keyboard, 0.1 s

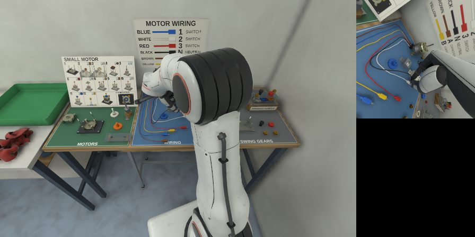R -14 619 662, 42 91 -1, -7 4 100, 0, tips 20 52 176, 23 79 179, 9 64 89, -14 61 80, -31 59 72. Base. Camera 717, 0 73 69, 100 0 0

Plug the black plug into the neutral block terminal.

> a1 r4 w6 k1 q1 j3
